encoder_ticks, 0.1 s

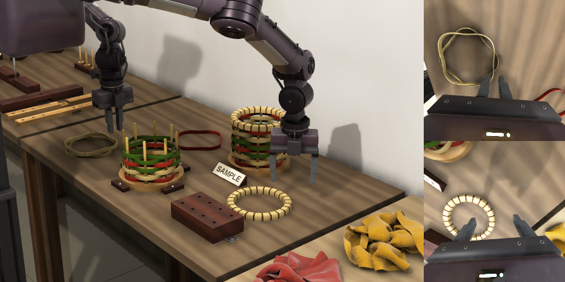R joints 73 37 -114 57 -53 6 70, 540 -339 70, 0 0 -100, 71 -71 0, 84. L joints 72 48 -119 98 -49 -18 44, 382 239 60, 1 0 -100, 100 -4 1, 19. Torso joints 900. Base. Camera -565 -1444 821, 56 73 -39, 79 -61 -1
2881,2474,749,2699,1440,2114,2842,84,2865,2596,698,3163,1493,1846,2553,19,900,0,0,2048

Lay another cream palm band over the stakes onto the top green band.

2882,2474,749,2699,1439,2114,2842,84,2849,2578,687,3135,1518,1849,2545,19,900,0,0,2048
